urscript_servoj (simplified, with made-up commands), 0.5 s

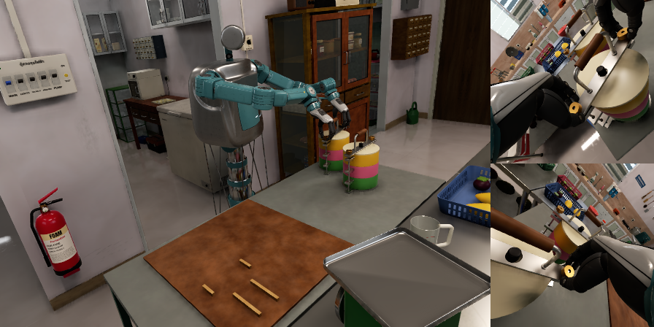R joints 83 5 -95 78 44 -90 102, 545 -17 200, 0 -1 -100, 90 -43 0, 26, tips 15 26 124, 23 67 125, 6 67 125. L joints 53 35 -46 91 48 -70 13, 564 182 200, -1 1 -100, -90 44 1, 27, tips 16 -26 124, 25 -68 125, 6 -67 125. Torso joints 396. Base. Camera 986 -1460 714, -50 78 -38, 86 49 -11
right: servoj([1.4507, 0.0923, -1.6523, 1.3599, 0.7735, -1.5677, 1.7777])
right: rq_move(186)
right: set_thumb([0.015, 0.026, 0.124])
right: set_index([0.023, 0.067, 0.125])
right: set_middle([0.006, 0.067, 0.125])
left: servoj([0.9173, 0.6029, -0.8110, 1.5954, 0.8374, -1.2149, 0.2305])
left: rq_move(184)
left: set_thumb([0.016, -0.026, 0.124])
left: set_index([0.025, -0.068, 0.125])
left: set_middle([0.006, -0.067, 0.125])
set_torso([0.396])
set_base([0.000, 0.000, 0.0000])

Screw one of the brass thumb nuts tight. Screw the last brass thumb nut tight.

right: servoj([1.5340, 0.3699, -1.7588, 1.5045, 1.0578, -0.8252, 0.7498])
right: rq_move(184)
right: set_index([0.023, 0.067, 0.126])
right: set_middle([0.006, 0.068, 0.125])
left: servoj([0.9116, 0.3323, -0.8293, 1.5698, 0.1826, -1.7751, 1.2560])
left: rq_move(183)
left: set_thumb([0.015, -0.026, 0.124])
left: set_index([0.024, -0.068, 0.125])
left: set_middle([0.007, -0.068, 0.126])
set_base([0.000, 0.000, 0.0001])
